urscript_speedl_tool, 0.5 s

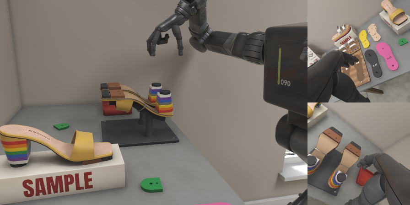R 46 74 944, 0 100 0, -99 0 -17, 88, tips 15 -5 124, 23 95 126, 6 100 125, -10 40 66, -21 39 60. L 273 27 382, 0 100 0, 94 0 33, 96, tips 15 12 123, 21 -106 124, 4 -106 125, -13 -107 122, -28 -104 102. Base. Camera 343, 0 27 96, 100 -1 0

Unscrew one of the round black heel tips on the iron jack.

speedl(in_tool([0.012, 0.048, 0.084, -0.01, -0.02, 1.16]), a=5) # right
rq_move(140) # right
set_thumb([0.000, 0.041, 0.000]) # right
set_index([0.001, -0.037, 0.000]) # right
set_middle([0.000, -0.039, 0.000]) # right
set_ring([0.000, 0.000, 0.000]) # right
set_little([0.000, 0.000, 0.000]) # right
speedl(in_tool([-0.001, -0.002, 0.001, 0.00, 0.00, 0.00]), a=5) # left
rq_move(0) # left
set_thumb([0.000, 0.000, 0.000]) # left
set_index([0.000, 0.000, 0.000]) # left
set_middle([0.000, 0.000, 0.000]) # left
set_ring([0.000, 0.000, 0.000]) # left
set_little([0.000, 0.000, 0.000]) # left
set_base([0.000, 0.000, 0.000])
